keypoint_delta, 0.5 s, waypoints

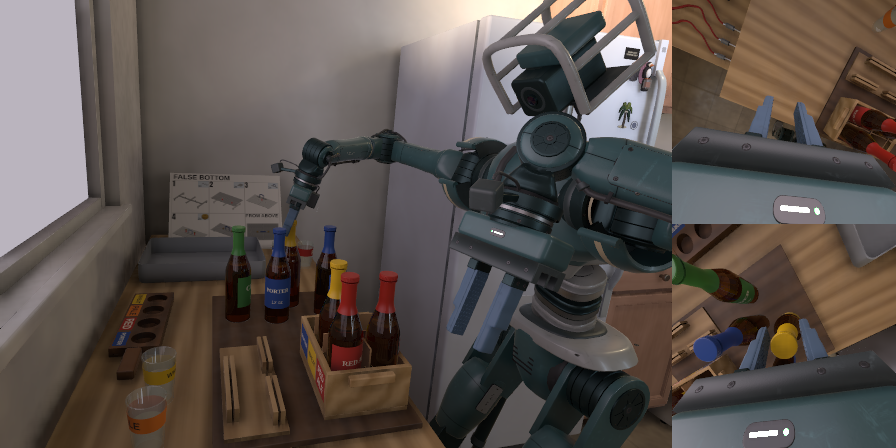R -108 271 1064, -33 94 0, 4 1 100, 42. L 159 207 418, -31 94 -14, -46 -1 89, 30. Base. Camera 1291, 1 23 97, 100 -6 0

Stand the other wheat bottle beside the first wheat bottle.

R500515501502500538498499458 L500500500 B500500500
